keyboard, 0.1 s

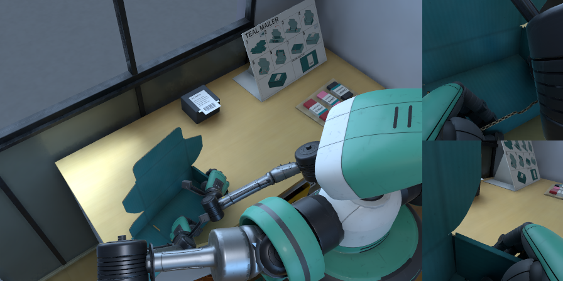R -25 1172 749, -35 83 44, 52 -22 83, 12, tips 15 35 123, 22 63 125, 4 61 124, -12 59 122, -30 59 109. L -46 1176 570, 48 82 29, 65 -12 -75, 0, tips 16 -41 123, 19 -54 125, 3 -54 124, -13 -53 120, -27 -56 108. Base. Camera 1205, 0 78 62, 100 0 0

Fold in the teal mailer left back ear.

R> r3 s1 z5 thumb 0 -3 1 index -1 1 0 middle 0 1 0 ring 0 3 0 little 0 4 0
